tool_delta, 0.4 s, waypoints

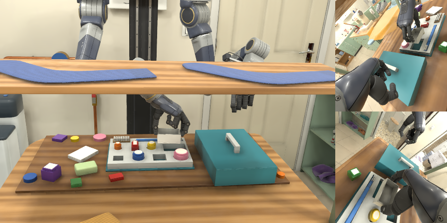R 23 445 983, -1 100 0, 100 1 5, 71, tips 15 3 124, 24 89 125, 7 89 125, -10 43 56, -22 42 51. L 259 390 1050, 0 100 0, 48 0 88, 11, tips 18 -28 107, 17 -66 108, 6 -44 74, -10 -40 66, -21 -39 60. Base. Camera 541, 1 35 93, 100 -4 0

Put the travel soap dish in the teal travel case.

R503521517499500494485t500513500i500494500m500493499r499500499l501499501 L500500500500500500501t500500500i500500500m500500500r500500499l500500500 B500500500
